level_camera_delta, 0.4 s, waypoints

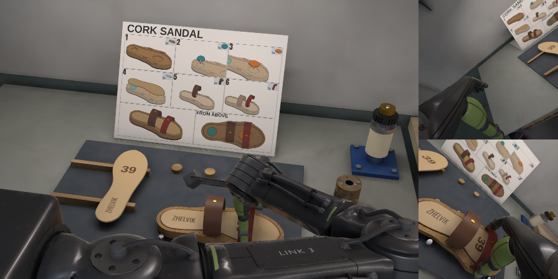R 86 735 735, 4 100 0, 17 0 98, 92, tips 13 -8 124, 23 99 126, 7 100 126, -10 43 56, -22 42 51. L -578 522 788, 0 100 0, -16 0 -99, 96, tips 15 12 123, 21 -106 124, 4 -106 125, -13 -107 122, -28 -104 102. Base. Camera 790, 1 59 81, 100 -1 0

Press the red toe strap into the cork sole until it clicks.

R500498500500500500485t503549500i498477502m500480499r500499500l500500500 L500500500 B500500500
